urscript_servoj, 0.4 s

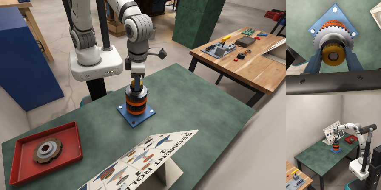R joints -18 21 99 0 60 128, 553 161 194, 0 0 -100, 94 -34 0, 45. Torso joints 441. Camera 955 -1 569, -63 30 -71, 38 92 5
servoj([-0.3158, 0.3697, 1.7258, -0.0027, 1.0485, 2.2316])
rq_move(150)
set_torso([0.441])

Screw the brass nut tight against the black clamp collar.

servoj([-0.3174, 0.3680, 1.7265, -0.0105, 1.0445, 2.2456])
rq_move(92)
